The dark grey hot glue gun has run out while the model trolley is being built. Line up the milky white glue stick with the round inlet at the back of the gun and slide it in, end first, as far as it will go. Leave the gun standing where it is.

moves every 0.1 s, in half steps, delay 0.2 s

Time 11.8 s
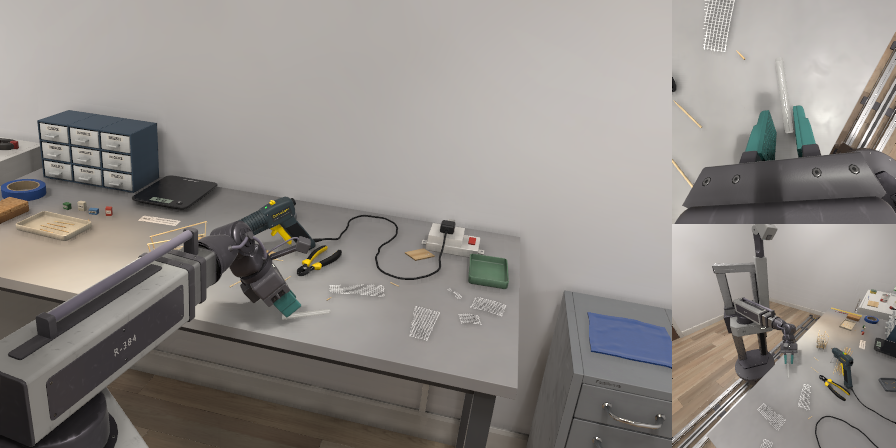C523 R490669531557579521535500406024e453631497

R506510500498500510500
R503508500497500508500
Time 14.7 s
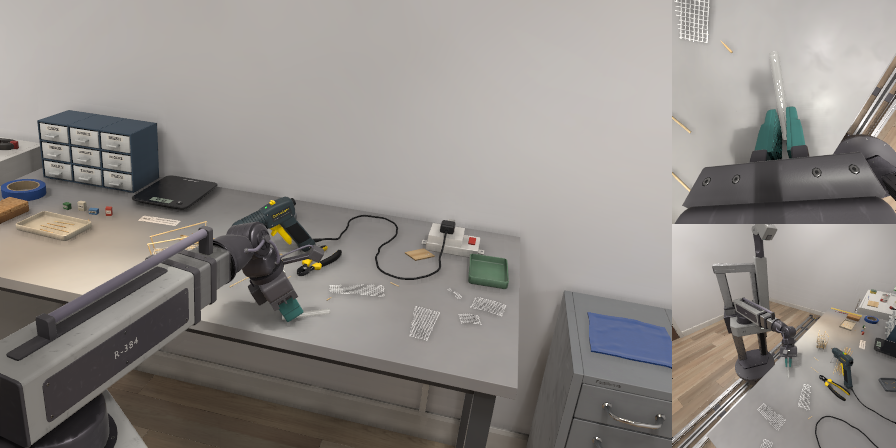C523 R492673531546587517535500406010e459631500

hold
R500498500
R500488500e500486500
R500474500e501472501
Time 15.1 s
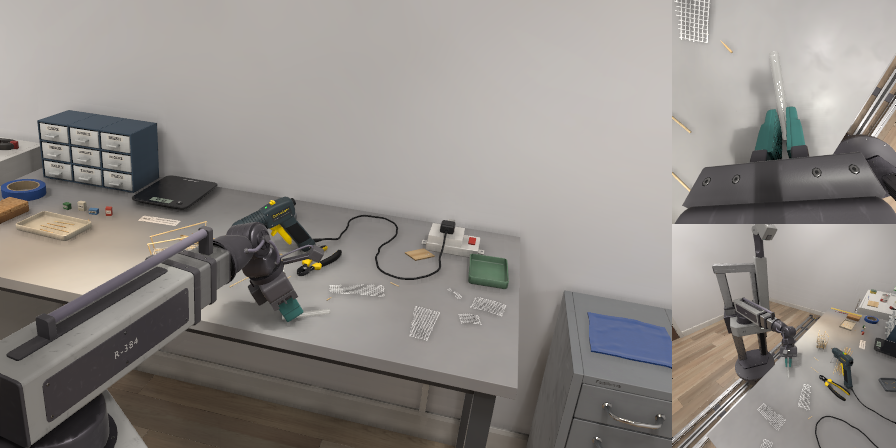C523 R492673531546587517535500406010e459631500

R501460499e500462500
R500448500e497456500
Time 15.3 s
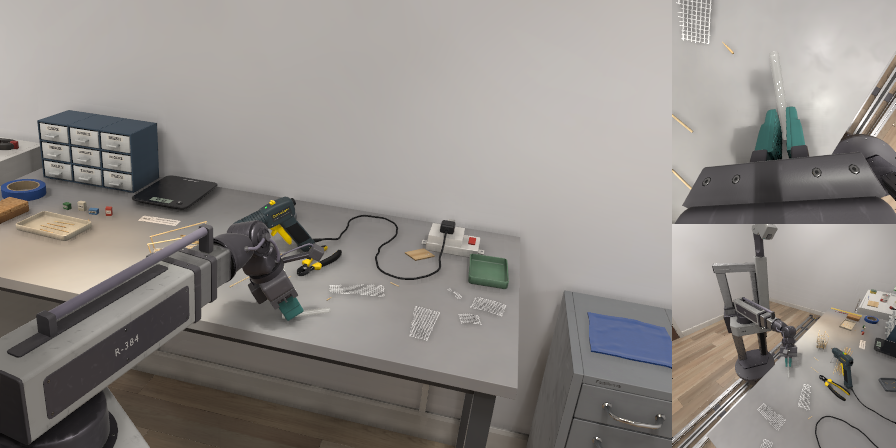C523 R492672531546587517535500406010e459630500

R500440500e496452498
R500442500e496454498
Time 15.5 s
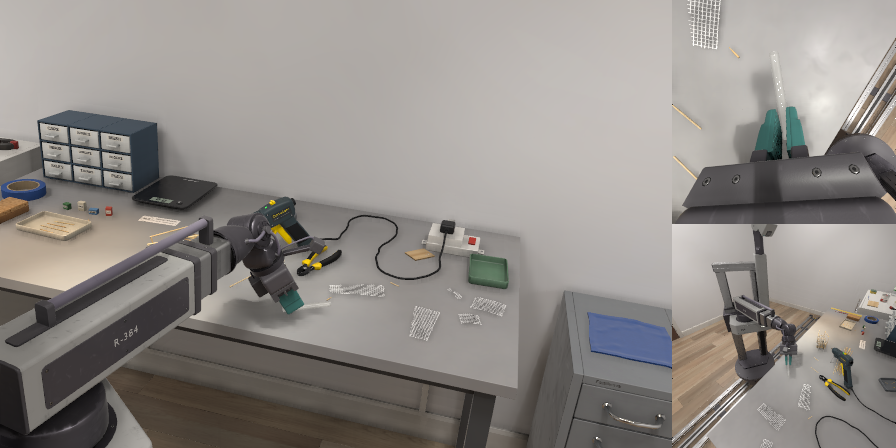C523 R492667531546587517535500406010e459626500

R500444500e497454500
R500442500e499454501
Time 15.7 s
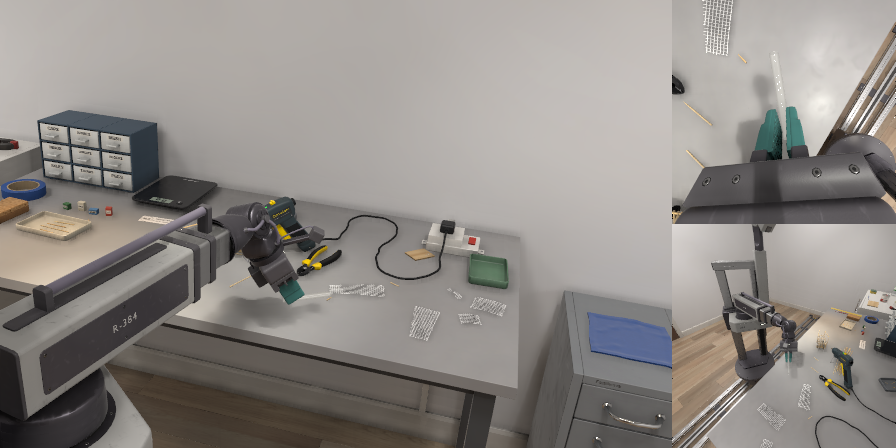C523 R492662531547586518535500406010e458621499

R500446500e500454500
R500446500e501454501
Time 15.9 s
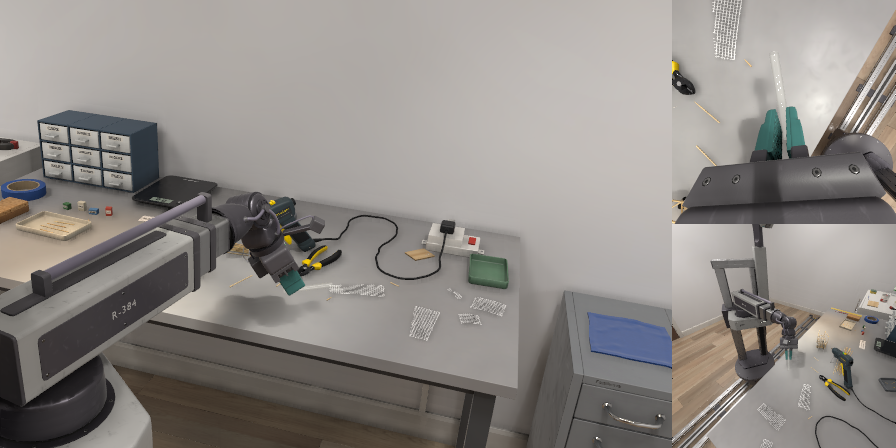C523 R492657531547586518535500406010e458616499

R500446500e501454501
R500446500e500454500
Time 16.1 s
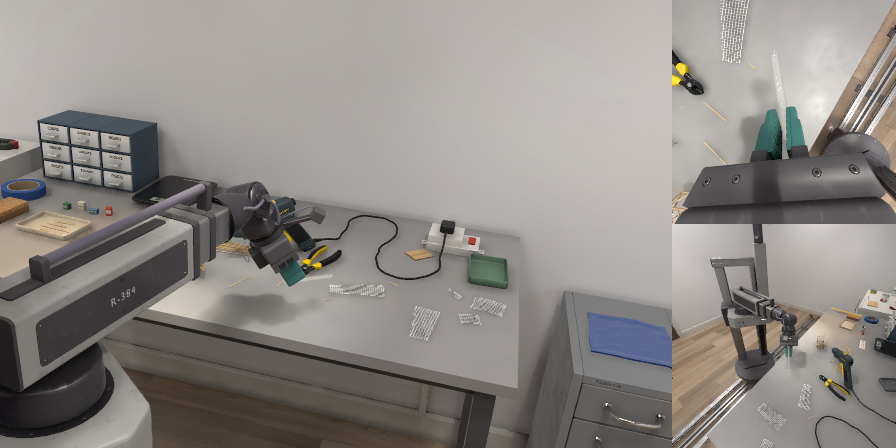C523 R492652531547586518535500406010e458611499

R500444500e499454501
R500448500e501454501
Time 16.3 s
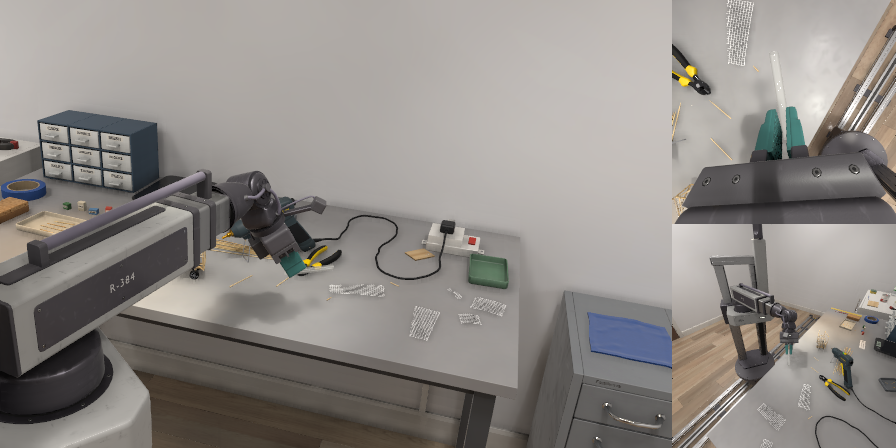C523 R492647531547586518535500406010e458606499

R500456500e506454503
R501472501e506468503
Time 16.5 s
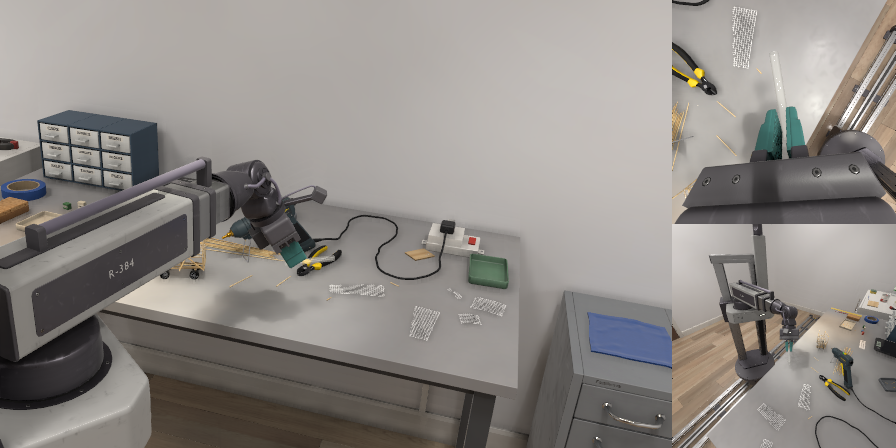C523 R492642531547586518535500406010e458601499

hold
R500500500
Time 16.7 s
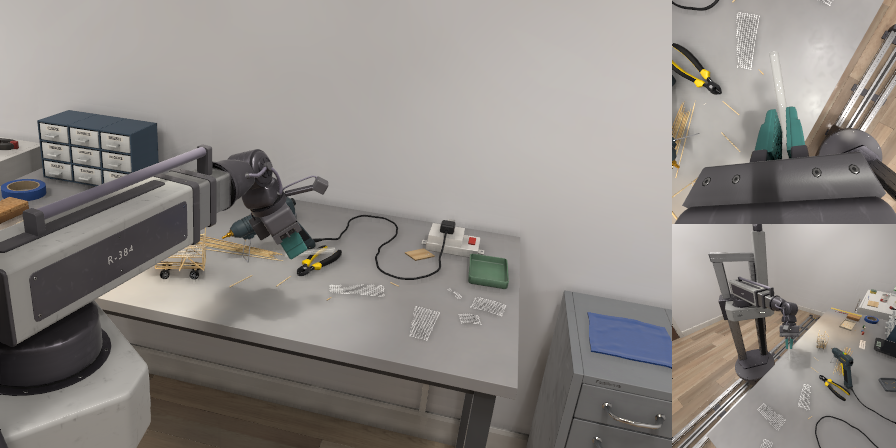C523 R492637531546587517535500406010e458596499

hold
hold
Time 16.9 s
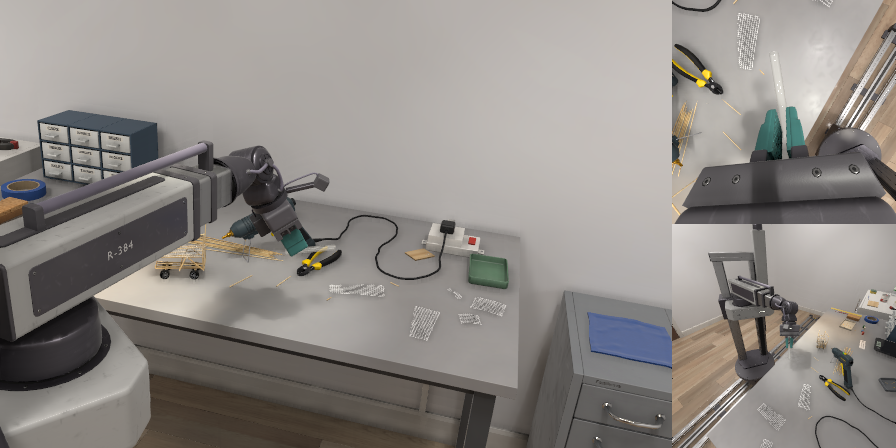C523 R492637531546587517535500406010e459595500

hold
R504500529513512505500
R509500560529526511500
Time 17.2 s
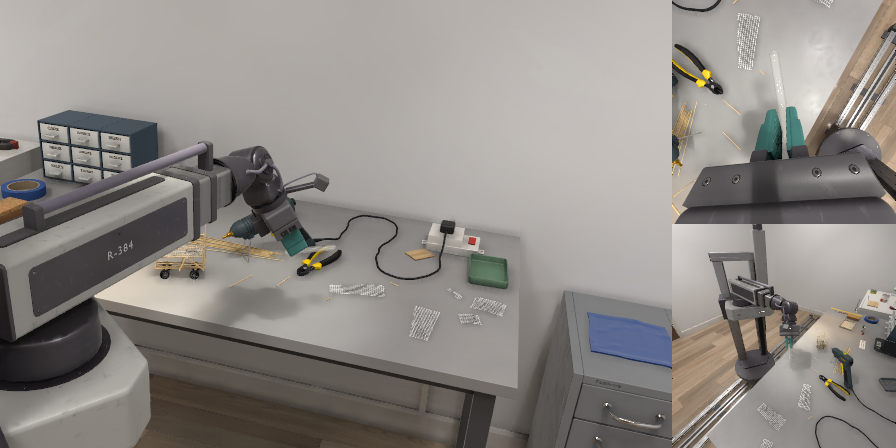C523 R492637531546587517535500406010e459595500

R513498588542540519500
R515496600548546526500
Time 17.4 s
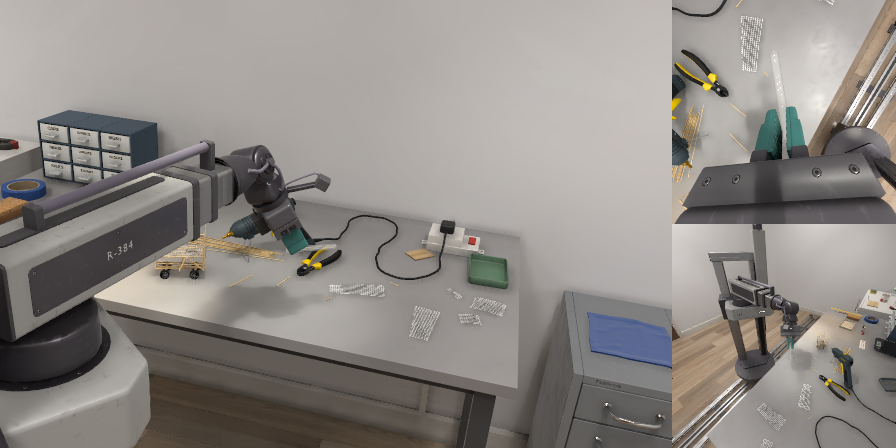C523 R492637534545587520529507405010e459595501

R517496604551550532500
R517496601548550538500
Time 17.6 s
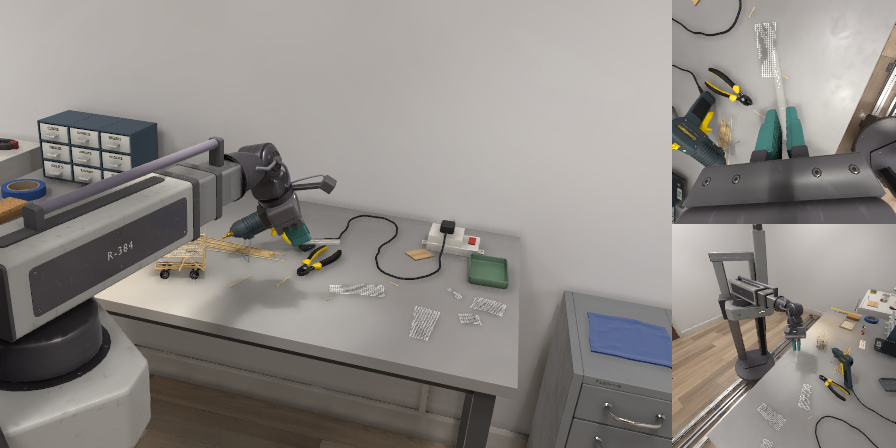C523 R494637544542587527513524404010e462595507

R516496594543550542500
R519496589540550544500
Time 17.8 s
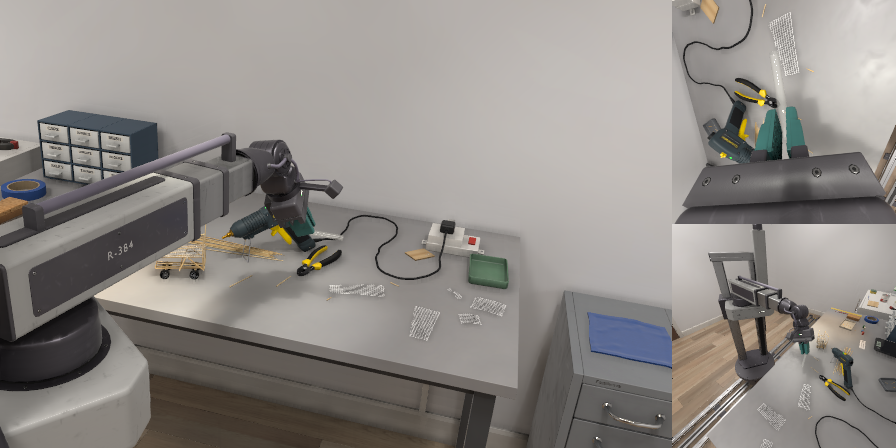C523 R496637555537586535491541409010e466595514

R522496583539550548500
R522496577534550552500
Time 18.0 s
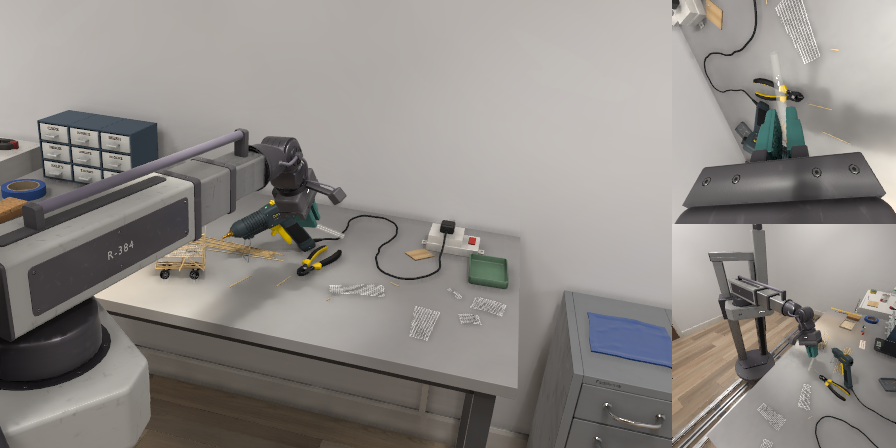C523 R497636565531585542468551420010e470594520

R524496573529550555500
R527496571524548556500
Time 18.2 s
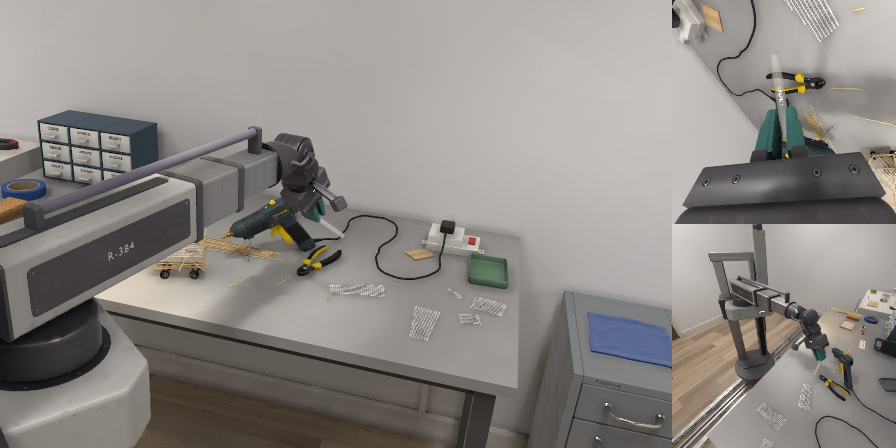C523 R500636573524584548446553434010e475595526

R527496565519546559500
R528494561514548563500
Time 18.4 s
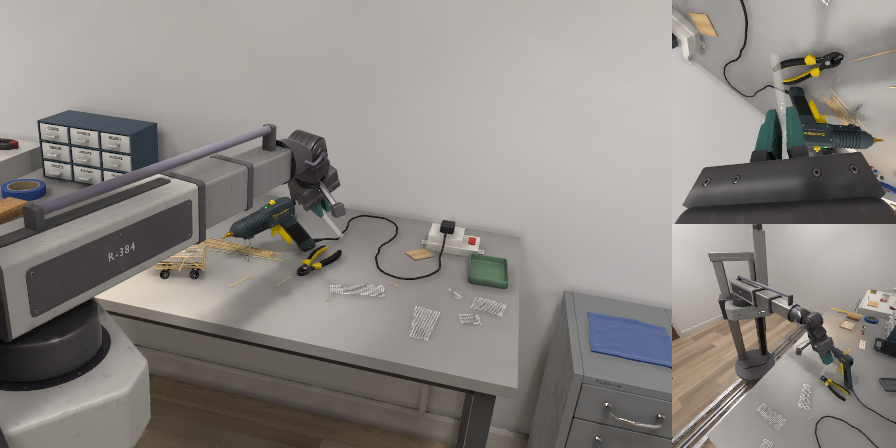C523 R502635581516584552425545451010e481595532

R529496558510548564500
R527496556506546565500
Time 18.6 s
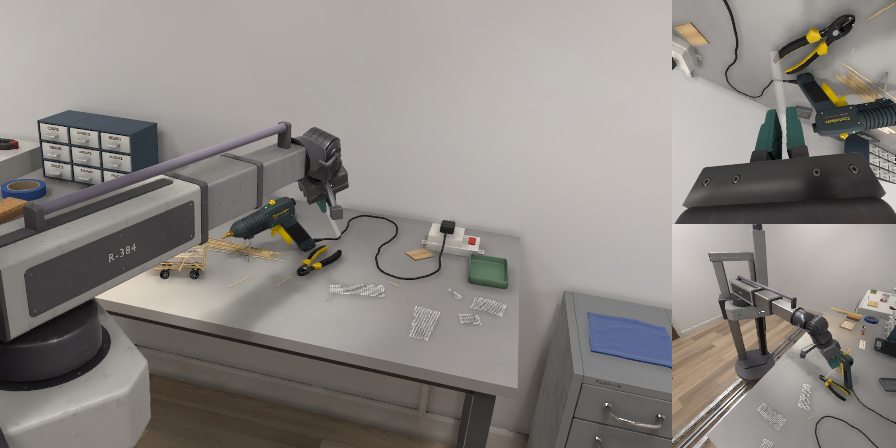C523 R505635588507583555410530467010e487595537

R523496555497542565500
R518494552491540565500
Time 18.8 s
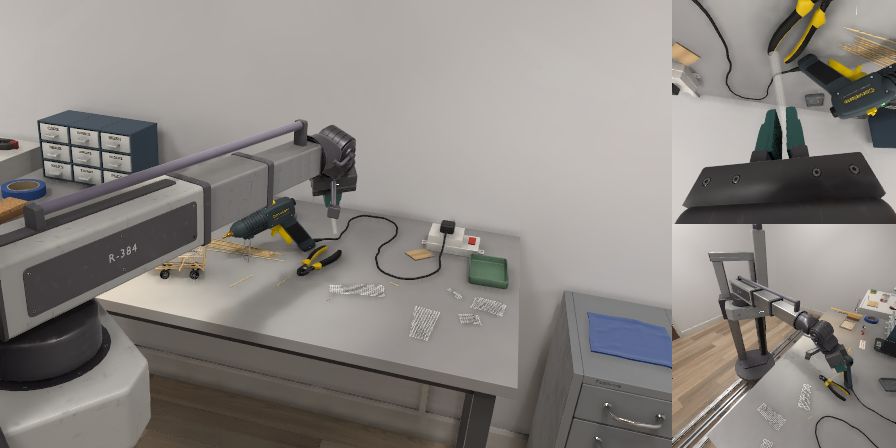C523 R508635594498582557401508485010e494595543

R511494550486542564500
R504496548480540564500
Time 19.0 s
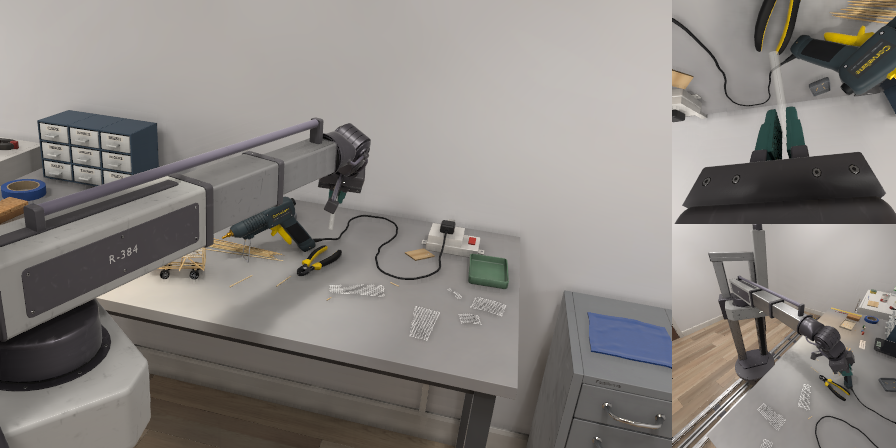C523 R510634599487581557401484500010e501595549

R495496548473538563500
R487496545469536558500
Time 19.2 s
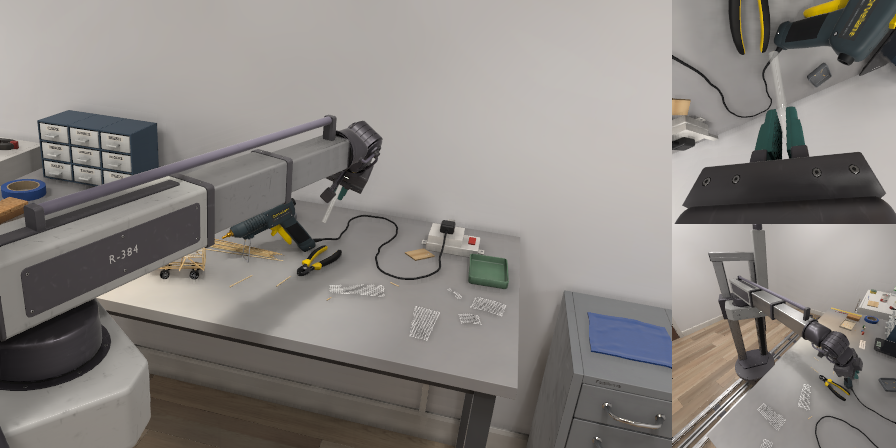C523 R511634604477580555409462517010e508595555

R481496536471530548500
R479496527473522538500
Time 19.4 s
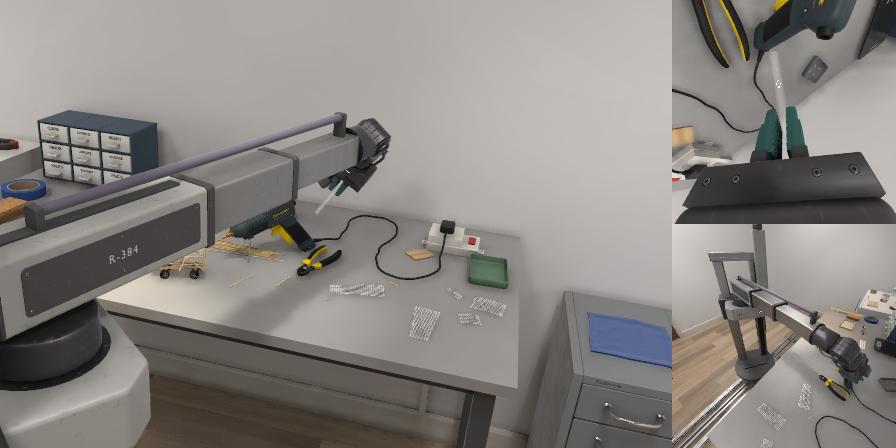C523 R510633609466579550423446533010e512595562

R484498518481514523500
R490498509490508512500
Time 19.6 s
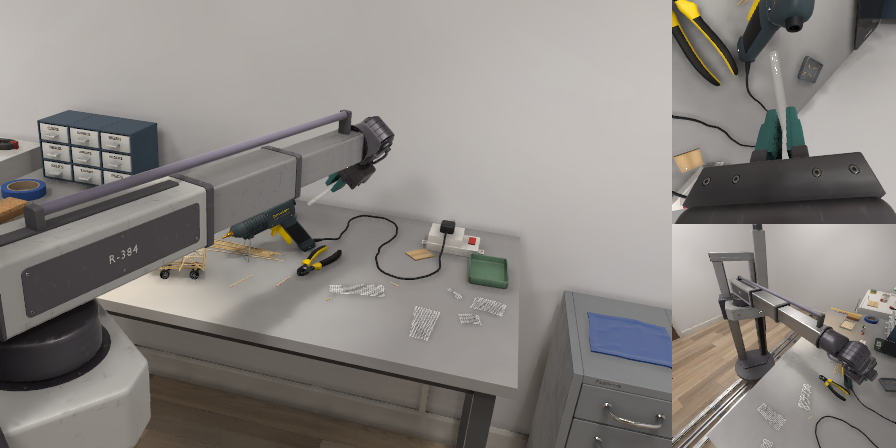C523 R508633613458578546437438547010e515595568

R496498504
R499498501499500501500
